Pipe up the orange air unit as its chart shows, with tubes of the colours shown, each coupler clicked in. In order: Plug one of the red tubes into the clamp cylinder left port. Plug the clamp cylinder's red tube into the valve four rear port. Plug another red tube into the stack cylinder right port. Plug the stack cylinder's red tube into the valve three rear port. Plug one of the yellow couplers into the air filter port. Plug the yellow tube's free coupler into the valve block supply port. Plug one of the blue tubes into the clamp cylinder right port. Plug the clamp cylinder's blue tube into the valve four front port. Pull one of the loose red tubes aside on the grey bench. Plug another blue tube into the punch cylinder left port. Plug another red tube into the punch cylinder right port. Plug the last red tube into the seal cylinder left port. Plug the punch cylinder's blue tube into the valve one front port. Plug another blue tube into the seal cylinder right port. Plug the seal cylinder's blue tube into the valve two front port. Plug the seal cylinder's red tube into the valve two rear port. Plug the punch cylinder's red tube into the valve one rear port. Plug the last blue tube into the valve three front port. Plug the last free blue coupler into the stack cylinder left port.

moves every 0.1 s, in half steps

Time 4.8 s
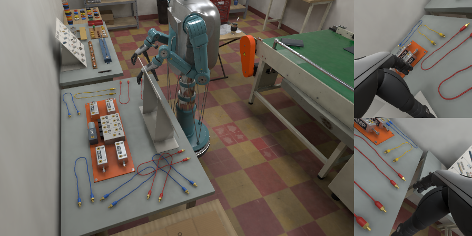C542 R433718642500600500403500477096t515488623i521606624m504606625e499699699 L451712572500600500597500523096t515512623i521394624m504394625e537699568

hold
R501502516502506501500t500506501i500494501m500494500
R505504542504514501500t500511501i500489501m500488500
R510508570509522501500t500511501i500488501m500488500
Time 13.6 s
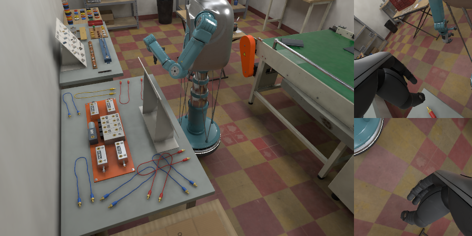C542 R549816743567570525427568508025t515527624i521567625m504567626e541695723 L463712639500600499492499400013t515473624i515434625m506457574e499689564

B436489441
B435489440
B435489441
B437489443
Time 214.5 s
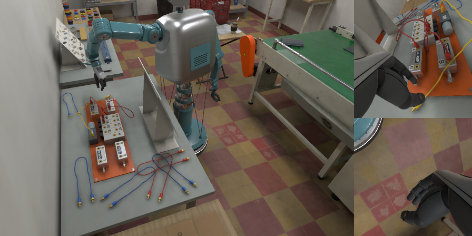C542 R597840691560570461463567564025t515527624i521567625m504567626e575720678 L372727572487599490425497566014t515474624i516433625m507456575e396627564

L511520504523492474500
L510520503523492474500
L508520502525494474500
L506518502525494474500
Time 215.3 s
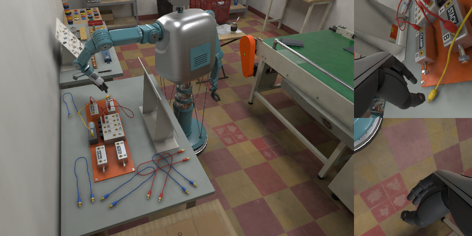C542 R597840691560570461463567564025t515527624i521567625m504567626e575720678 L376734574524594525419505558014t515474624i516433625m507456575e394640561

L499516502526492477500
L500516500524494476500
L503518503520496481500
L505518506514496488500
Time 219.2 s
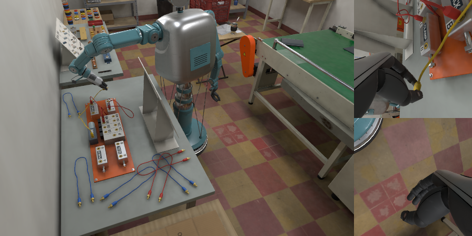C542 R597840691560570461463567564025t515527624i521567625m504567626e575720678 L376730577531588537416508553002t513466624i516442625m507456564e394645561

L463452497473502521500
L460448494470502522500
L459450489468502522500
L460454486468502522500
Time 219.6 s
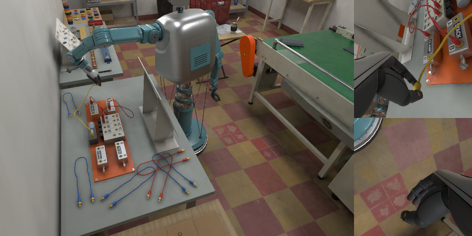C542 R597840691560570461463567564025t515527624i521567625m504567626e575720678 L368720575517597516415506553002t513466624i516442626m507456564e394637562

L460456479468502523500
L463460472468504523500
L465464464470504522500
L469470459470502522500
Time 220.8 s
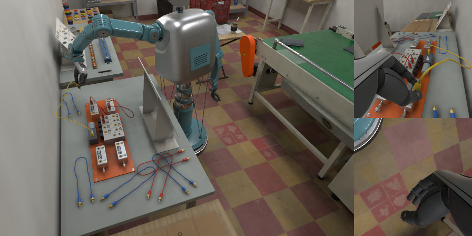C542 R597840691560570461463567564025t515527624i521567625m504567626e575720678 L349704544469582452416500555002t512466624i516442625m507456564e396623566

L493496435470502522500
L496496425478502516500
L502496413486502510500t501492498i501508498
L508494400m500499499
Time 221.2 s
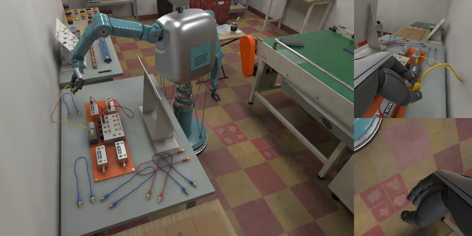C542 R597840691560570461463567564025t515527624i521567625m504567626e575720678 L348703528459569440417499556002t511466624i516442625m507456564e396622567

L514496393t502491497i502509497
L521498393t502489497i502511496
L527500393t503488496i502512495
L534500396t503486496i502513495
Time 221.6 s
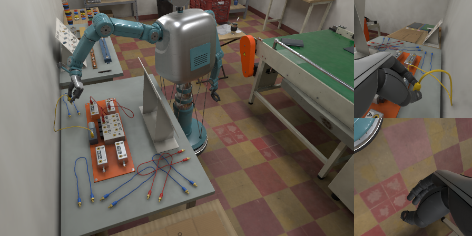C542 R597840691560570461463567564025t515527624i521567625m504567626e575720678 L352703505458568440417499556002t511466624i516443625m507455563e398621564

L540502397t503484495i502514495
L543502400
L547504402t504485495e512514476
L551504403
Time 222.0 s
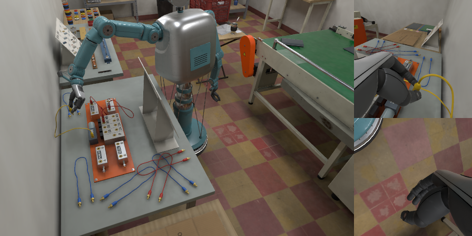C542 R597840691560570461463567564025t515527624i521567625m504567626e575720678 L360703484458568440417499556001t510465624i516443625m507455563e401623560

L556504406
L563504411
L570506417
L581510433
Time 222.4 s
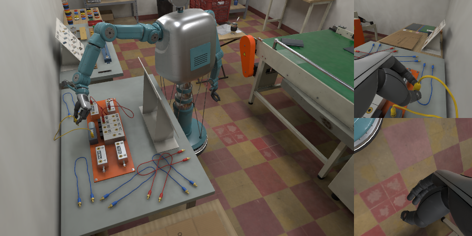C542 R597840691560570461463567564025t515527624i521567625m504567626e575720678 L373704465458568440417499556001t510465624i516443625m507455563e402628555

L592516453
L599520485497500501500e494504506
L600526514t505488496i502513495e490498514
L599534539500498500500t505486496i502514495e498490508
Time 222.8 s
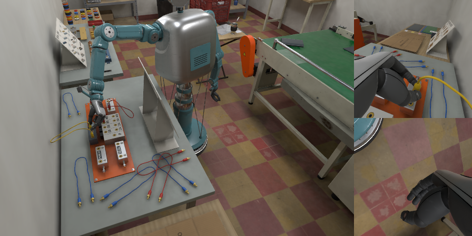C542 R597840691560570461463567564025t515527624i521567625m504567626e576720678 L393708460457567440418499557001t510465624i516443625m507455563e401629556

L591542551i502515494
L576556557500498500500
L563562555500500500500t505485495
L545556545
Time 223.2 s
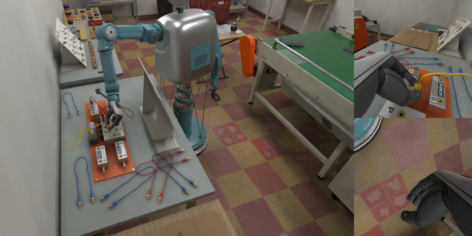C542 R597840691560570461463567564025t515527624i521567625m504567626e576720678 L410719472458568439417499556002t511466624i516443625m507455563e404629553

L528542532
L514524515t504487496i502512495
Lt504492498i501507498m500500499
L500500500t504493498i501506498
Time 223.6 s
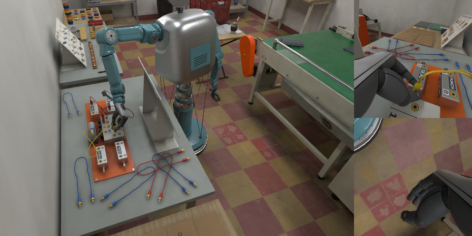C542 R597840691560570461463567564025t515527624i521567625m504567626e576720678 L414725476458568439417499556002t511466624i516443625m507455563e404632552

Lm499500500
Lm500500501
Lt501493499
hold
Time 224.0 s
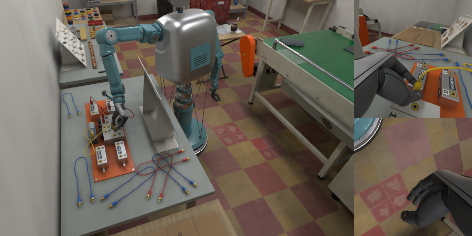C542 R597840691560570461463567564025t515527624i521567625m504567626e576720678 L414725476458568439417499556003t513466624i516442625m507455563e404632552

hold
hold
hold
hold
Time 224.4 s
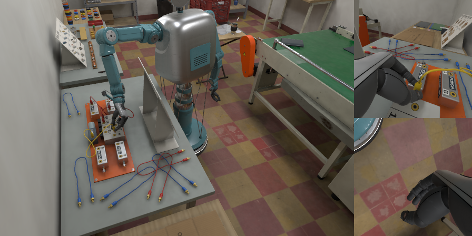C542 R597840691560570461463567564025t515527624i521567625m504567626e576720678 L414725476458568439417499556003t512467625i516442625m507455563e404632552

hold
hold
hold
hold
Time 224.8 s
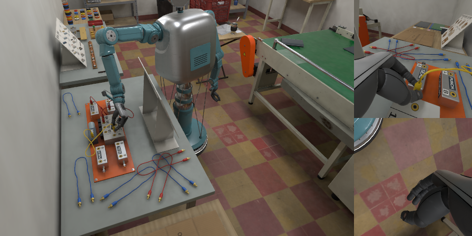C542 R597840691560570461463567564025t515527624i521567625m504567626e576720678 L414725476458568439417499556003t512467625i516442625m507455563e404632552

hold
hold
hold
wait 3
L497512503501500504500
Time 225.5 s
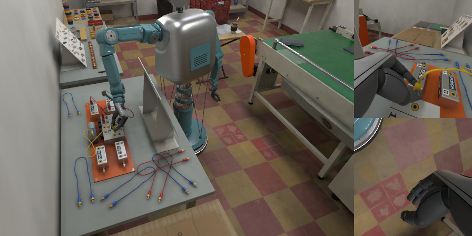C542 R597840691560570461463567564025t515527624i521567625m504567626e576720678 L414725476458568439417499556003t512467625i516442625m507455563e404632552

L493522508500500508500t501491497i501508497
L491526510499500510500t501490497i502509497
L491522508500500508500
L495512503501500504500
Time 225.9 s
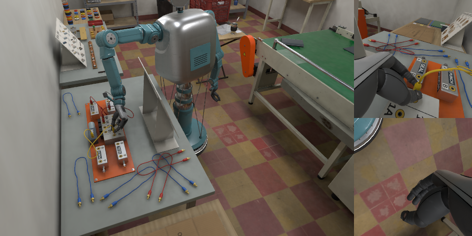C542 R597840691560570461463567564025t515527624i521567625m504567626e576720678 L412729477454565439417494556002t512466624i517442625m507455563e403636552

Li501509497m500500499
L500500500
hold
hold
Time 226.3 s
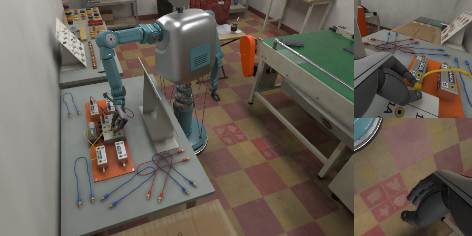C542 R597840691560570461463567564025t515527624i521567625m504567626e576720678 L412730477454565440417493556002t511466624i517442625m507455562e403636552

hold
hold
hold
hold
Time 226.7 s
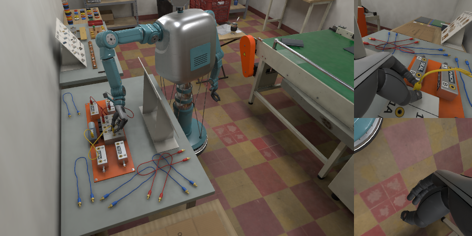C542 R597840691560570461463567564025t515527624i521567625m504567626e576720678 L412730478454565440417493556002t511466624i517442625m507455562e403636552

hold
hold
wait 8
Lt503491497
hold
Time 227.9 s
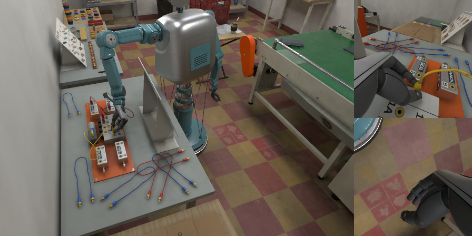C542 R597840691560570461463567564025t515527624i521567625m504567626e576720678 L412730477454565440417493556002t512466624i517442625m507455562e403636552

L500500500501500503500
L501502498504500508500
L501504498506500508500
L501508498505500506500
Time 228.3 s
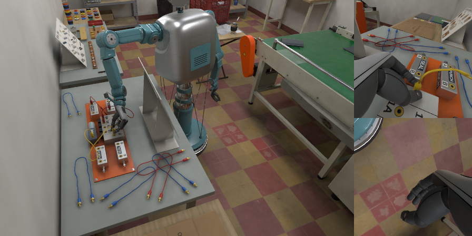C542 R597840691560570461463567564025t515527624i521567625m504567626e576720678 L412731477451564441418488556002t512466624i517442625m507455562e404636551

L500510500
L500510500
L500508500
L499508502e489512507
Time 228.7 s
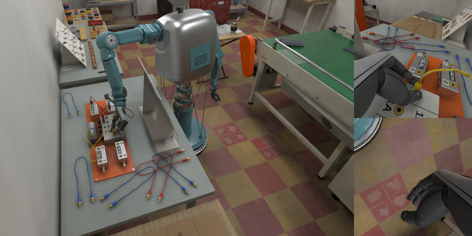C542 R597840691560570461463567564025t515527624i521567625m504567626e576720678 L412732477451564441418488556002t512466624i517442625m507455562e403638551

L499510504e489514507
L499510502t503489497i501510496e492512506
L497512501t503487496i502512495
Lt503485495i502514495
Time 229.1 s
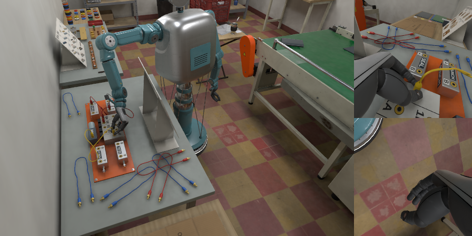C542 R597840691560570461463567564025t515527624i521567625m504567626e575720678 L412733477451564441418488556002t513466624i517443625m507455562e402640552

Lt502483494i502516494
Lt502481493i502518493
Lt503480493i503519492
hold
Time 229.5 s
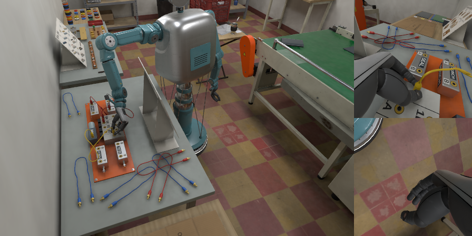C542 R597840691560570461463567564025t515527624i521567625m504567626e575720678 L412733477451564441418488556001t513465624i519443625m507455562e402640552

hold
hold
L500506500
L502510501t505471487i501527486m500500501
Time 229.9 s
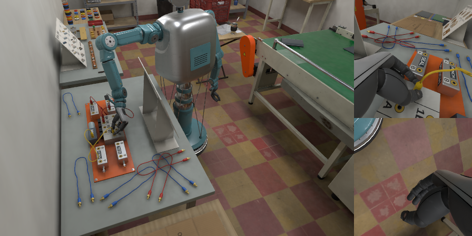C542 R597840691560570461463567564025t515527624i521567625m504567626e575720678 L411734478450564441418488556001t513465624i520444625m507455562e401640553

L502516501t506465483i502532481
L501520503t506464482i503533481
L501522504e489522509
L501524504i506533481
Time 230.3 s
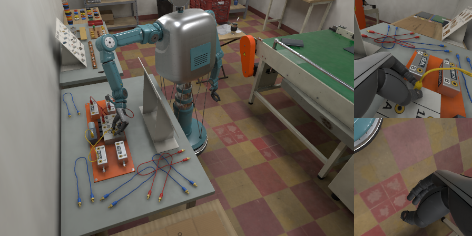C542 R597840691560570461463567564025t515527624i521567625m504567626e575720678 L412735477450563441418488556001t513465624i517444625m507455563e401642553

L499522504m500500499
L497516503
L496516505
hold
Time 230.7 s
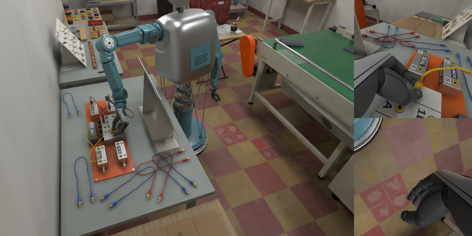C542 R597840691560570461463567564025t515527624i521567625m504567626e575720678 L412735477450563441418488556001t513465624i517444625m507455562e400643554

hold
L498518506
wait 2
L496518505
L499512504
L500504500
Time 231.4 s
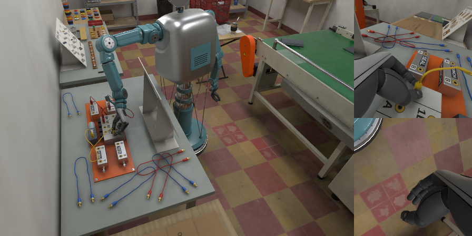C542 R597840691560570461463567564025t515527624i521567625m504567626e575720678 L412735477450563441418488556001t513465624i517444625m507455562e400643554

L501500498
L500498500t504472488i504526487
L500500500t502490497i502509497
Lt501501500i500499500
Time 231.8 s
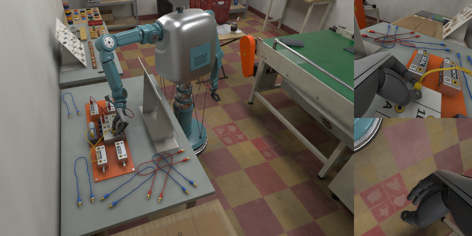C542 R597840691560570461463567564025t515527624i521567625m504567626e575720678 L412735477451564442418488556001t512465624i517443625m507455562e400642554

L502502501t501501500
Lt501502500i499499500
L500502500i499498500
L500500500t500505500i499494500m500500502
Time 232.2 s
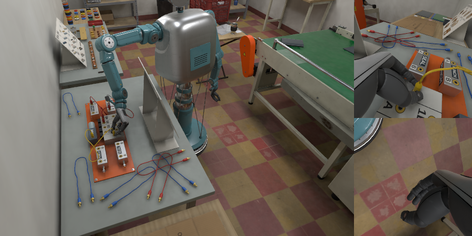C542 R597840691560570461463567564025t515527624i521567625m504567626e575720678 L412735477451564442418488556005t513469624i516441625m507455562e400643554

L506490506t501506500i499492500
L512478514t502505500i499494500m500501507
L521464525t502502500m500503506
L525454533t501500500m499501507
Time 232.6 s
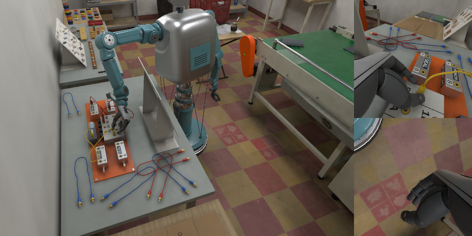C542 R597840691560570461463567564025t515527624i521567625m504567626e575720678 L415731480451564442418488556014t514474624i515434625m507457568e401637553

L514446523m499499504
L493442508m499499504e509440513
L466436500m500500502e502436526
L444432499m500500502e497436537
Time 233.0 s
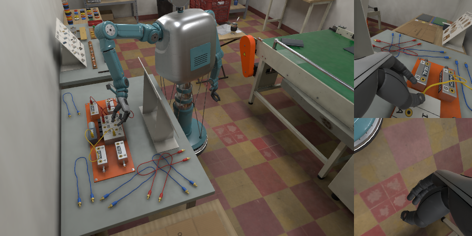C542 R597840691560570461463567564025t515527624i521567625m504567626e575720678 L414719483451564442418488556014t515474624i515433625m506457573e403624556

L425438500
L412452500
L404466499
L401476501
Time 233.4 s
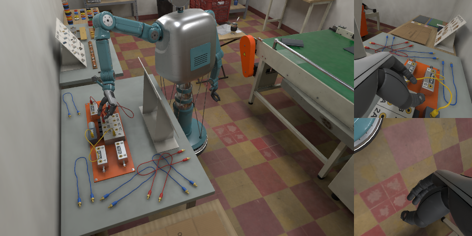C542 R597840691560570461463567564025t515527624i521567625m504567626e575720678 L396708483451565442418488556014t515474624i515433625m506456574e399617566

L401484503
L399488502
L399492502
L403496501
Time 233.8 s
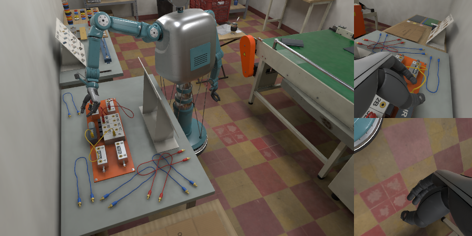C542 R597840691560570461463567564025t515527624i521567625m504567626e575720678 L375705484451564441418488556014t515474624i515433625m506456574e393621573

L424498502
L448498500
L473500500
L490500499
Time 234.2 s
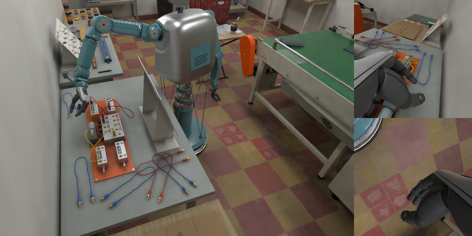C542 R597840691560570461463567564025t515527624i521567625m504567626e575720678 L363705484451565442418488556014t515474624i515433625m506456574e394623569

hold
hold
hold
R501510498e500510500 L500508500e497510503
R501524496e500524500 L499524502e490528512
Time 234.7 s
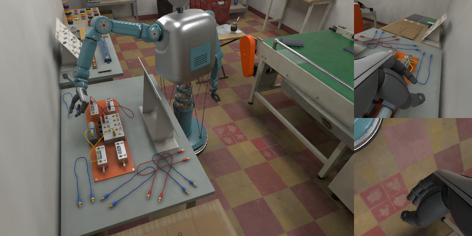C542 R597842690560570461463567564025t515527624i521567625m504567626e575721678 L363706484451564442418488556014t515474624i515433625m506456574e394623569

R501540498e491540508 L499540502e485546516
R500552500e473550525 L499552502e483556516
R500552500e476550524 L500550500e485556514
R500544500498500499500e490544512 L500544500e487552515
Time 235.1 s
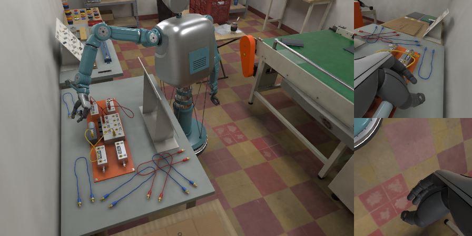C542 R597852690560570461463568564025t515527624i521567625m504567626e571730682 L363716484451564442418488556014t515474624i515433625m506456574e391634573

R501542498e496542505 L500540500e487550515
R499544502500500500500e493544508 L500542500e486552517
R499538504e506538494 L500538500e486548517
R497524503502500501500e521524479 L501524498e489536515
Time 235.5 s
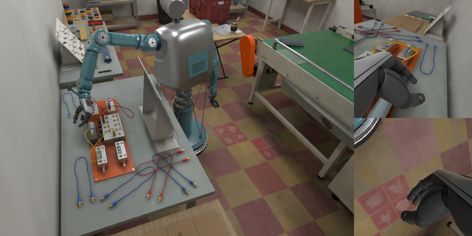C542 R597860690560570460463568563025t515527624i521567625m504567626e571739683 L363725484451564442418488556014t515474624i515433625m506456574e388645576

R499508502e515508484 Le495516511
Re504500495
hold
hold
hold
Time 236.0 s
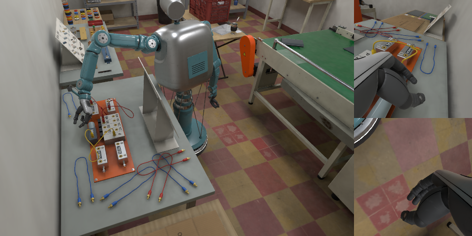C542 R597860691560570461463567564025t515527624i521567625m504567626e573740680 L363725484451564442418487556014t515474624i515433625m506456574e387647577

L497500503506506495500
L494498506509516490500
L488498511514524488500
L487498515515528484500
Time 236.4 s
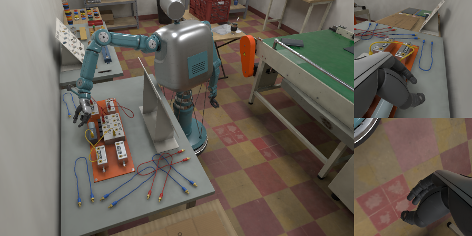C542 R597860691560570461463567564025t515527624i521567625m504567626e573740680 L361725485449571451423488563014t515474624i515433625m506456574e389644576

L485500516516530482500
L483500516515530479500
L483502516515530479500
L482502517513530479500
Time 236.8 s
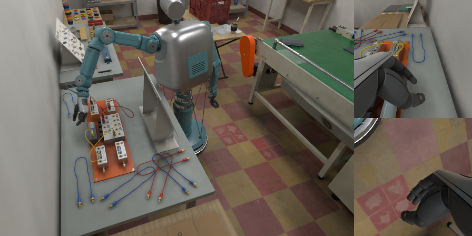C542 R597860691560570461463567564025t515527624i521567625m504567626e573740680 L358725490451582470437490577014t515474624i515433625m506456574e395638570

L481502521512532476500
L478504523512532476500
L478504525510530476500
L475504526508530475500
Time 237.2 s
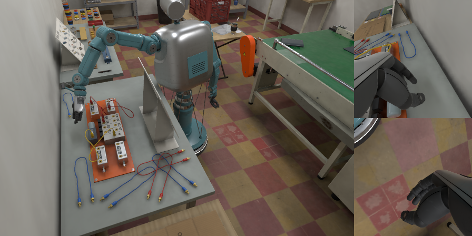C542 R597860691560570461463567564025t515527624i521567625m504567626e573740680 L354726495461591487454493588014t515474624i515433625m506456574e401636565

L475504528507532477500
L477506528507532477500
L478506531504530474500
L475506532502530473500
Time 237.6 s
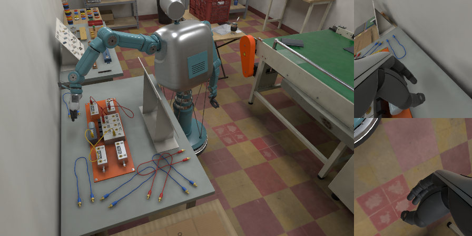C542 R597860691560570461463567564025t515527624i521567625m504567626e573740680 L350728501477597498474496596014t515474624i515433625m506456574e402638562

L477508533501530475500
L477508533501530475500
L479506533499530475500
L479506535497530476500
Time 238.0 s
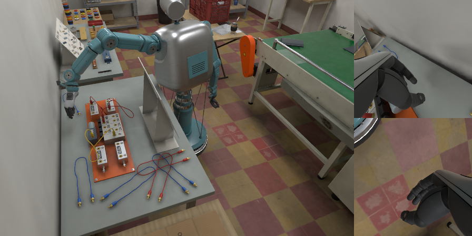C542 R597860691560570461463567564025t515527624i521567625m504567626e573740680 L346729508495600501495498600014t515474624i515433625m506456574e400640563

L481508536495532475500
L481508536495532475500
L482508536493530477500
L484508537493530477500
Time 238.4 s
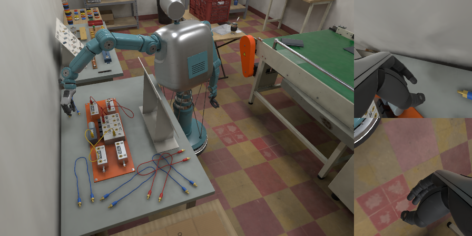C542 R597860691560570461463567564025t515527624i521567625m504567626e573740680 L342731516513599496518502598014t515474624i515433625m506456574e397642565

L486508538491530476500
L487508536490530478500
L489510536488530479500
L491510535488530479500
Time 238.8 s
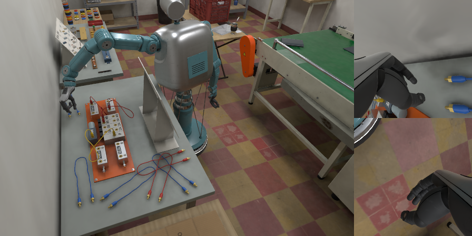C542 R597860691560570461463567564025t515527624i521567625m504567626e573740680 L340732523527595484539504592014t515474624i515433625m506456574e394643568

L491510535488530479500
L492508533485530481500
L494510534483532482500
L496510532483530482500
